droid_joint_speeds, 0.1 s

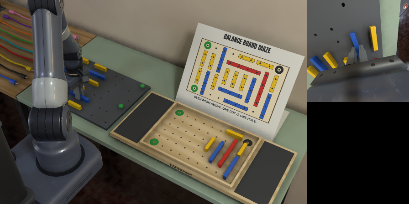R joints -33 42 105 0 34 124, 375 208 31, -1 -1 -100, -100 1 1, 11. Torso joints 525. Base. Camera -458 -754 1130, 60 42 -68, 56 -83 -2

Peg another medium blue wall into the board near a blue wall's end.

[0.00, -0.21, 0.00, 0.00, 0.21, 0.00, 1.00, 0.001, 0.000, 0.000, 0.00]
